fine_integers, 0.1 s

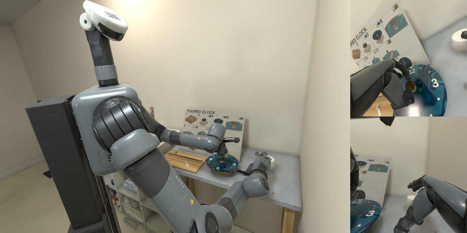R 626 1 77, 29 75 -60, 79 16 59, 96, tips 17 -13 122, 29 104 124, 6 107 125, -18 107 121. L 520 115 81, 0 -1 -100, -51 -86 1, 6, tips 17 -31 108, 25 -62 109, 6 -45 65, -13 -42 59. Base. Camera 105 -595 592, 24 92 -30, 95 -28 -11
62631,150,7734,-14178,-22554,-13171,9600,1683,-1309,12172,2888,10427,12409,560,10709,12471,-1797,10687,12144,52045,11467,8090,30193,-8372,63,603,1678,-3064,10799,2530,-6179,10903,560,-4455,6547,-1340,-4165,5865,0,0,0

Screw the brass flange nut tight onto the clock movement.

62609,154,7726,-14160,-22542,-13183,9600,1704,-1265,12156,2935,10601,12414,560,10739,12464,-1761,10687,12146,52059,11464,7476,30189,-8372,65,0,1828,-3452,10623,2529,-5852,10747,560,-4453,6558,-1353,-4212,5815,0,1,3
